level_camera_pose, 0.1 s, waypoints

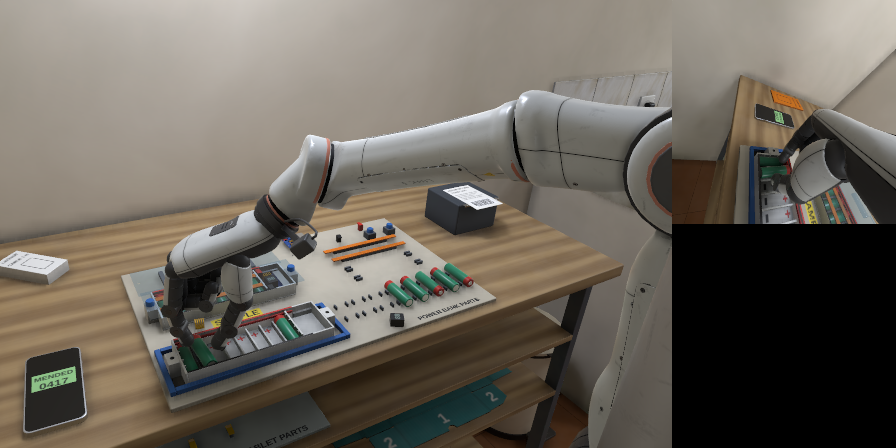R -166 484 600, -12 99 -7, -99 -12 -1, 9, tips 20 45 177, 22 89 178, 9 62 97, -14 59 85, -30 56 78. Base. Camera 1360, 2 45 89, 100 -4 0
R458621400488599493401488499009t500500500i500500500m500500500r500500500l500500500 B500500500

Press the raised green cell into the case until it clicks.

R458620400493600493404495526009m500500504r500498508l500500506
